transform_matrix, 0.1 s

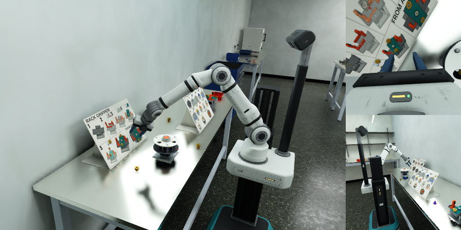R 329 -623 150, -9 -59 -80, -62 66 -42, 52. Base. Camera 1376 111 763, -84 -40 -36, -45 89 4
matrix: -0.782 -0.617 -0.089 0.329 -0.456 0.664 -0.592 -0.623 0.424 -0.422 -0.801 0.150; gripper: 0.052
base: 0.000 0.000 0.000

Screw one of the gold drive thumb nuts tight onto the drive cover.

matrix: -0.916 -0.380 -0.125 0.365 -0.297 0.856 -0.424 -0.603 0.268 -0.351 -0.897 0.119; gripper: 0.049
